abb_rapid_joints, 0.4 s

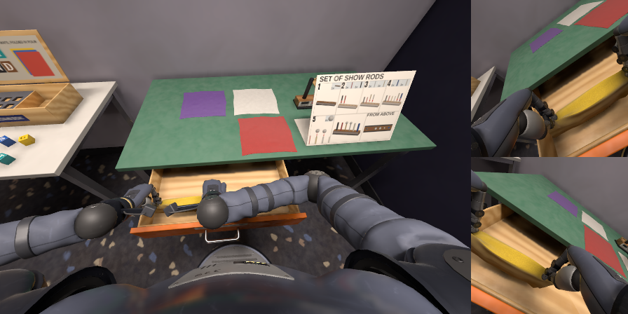R joints 47 8 -91 120 10 -106 97, 338 78 825, 0 9 -100, 100 3 0, 0, tips 11 53 121, 21 45 124, 4 63 125, -12 50 121, -27 52 110. L joints 47 85 -93 144 8 -55 90, 334 268 825, 1 -9 -100, -100 -3 0, 0, tips 13 -44 123, 22 -50 126, 4 -57 123, -12 -49 122, -28 -51 109. Torso joints 681. Base. Head -3 54. Camera 123 -4 1382, 58 -3 -81, -5 -100 0
T_ROB_R: MoveAbsJ [46.7,8.2,-91.3,120.3,9.6,-106.4,96.6], vmax, fine, tool0;
T_ROB_R: g_MoveTo 0.0;
T_ROB_R: Set_thumb [11.1,53.2,121.4];
T_ROB_R: Set_index [21.2,45.2,123.9];
T_ROB_R: Set_middle [3.8,63.3,125.3];
T_ROB_R: Set_ring [-12.4,49.6,121.2];
T_ROB_R: Set_little [-27.3,51.9,109.6];
T_ROB_L: MoveAbsJ [47.3,85.1,-93.3,143.6,8.0,-55.4,90.5], vmax, fine, tool0;
T_ROB_L: g_MoveTo 0.0;
T_ROB_L: Set_thumb [13.1,-43.8,122.5];
T_ROB_L: Set_index [22.4,-50.4,125.7];
T_ROB_L: Set_middle [4.1,-56.6,122.8];
T_ROB_L: Set_ring [-12.4,-49.0,121.6];
T_ROB_L: Set_little [-28.0,-50.9,109.4];
Set_torso [680.6];
Set_base [0.0,0.0,0.0];
Set_head [-3.0,54.3];

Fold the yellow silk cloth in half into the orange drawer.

T_ROB_R: MoveAbsJ [41.4,9.1,-94.6,118.0,4.8,-103.1,98.0], vmax, fine, tool0;
T_ROB_R: Set_thumb [18.1,72.8,111.5];
T_ROB_R: Set_index [19.0,32.6,117.4];
T_ROB_R: Set_middle [4.4,55.8,122.3];
T_ROB_R: Set_ring [-12.5,49.7,121.2];
T_ROB_R: Set_little [-27.4,51.9,109.6];
T_ROB_L: MoveAbsJ [41.6,82.6,-97.5,140.4,-2.0,-54.2,96.0], vmax, fine, tool0;
T_ROB_L: Set_thumb [18.6,-66.0,111.2];
T_ROB_L: Set_index [19.0,-32.7,117.3];
T_ROB_L: Set_middle [4.3,-55.0,122.1];
T_ROB_L: Set_ring [-12.4,-49.6,121.7];
T_ROB_L: Set_little [-27.9,-51.6,109.4];
Set_base [-0.2,0.0,0.0];
